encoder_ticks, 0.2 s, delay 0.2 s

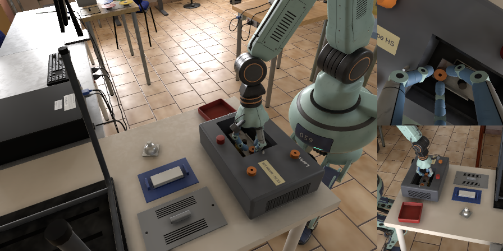R joints 18 6 128 26 37 73, 343 -60 82, 8 19 -98, -36 -91 -20, 27, tips 0 -22 146, 18 10 146, -19 11 147. Torso joints 138. Base. Camera 825 254 664, -46 -60 -65, -74 67 -9
2250,2112,3504,2344,2469,2881,27,0,-22,146,18,10,146,-19,11,147,138,0,0,2048

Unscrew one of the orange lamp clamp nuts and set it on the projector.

2204,2069,3582,2303,2313,3512,29,0,-20,146,18,10,146,-18,10,146,138,0,0,2048
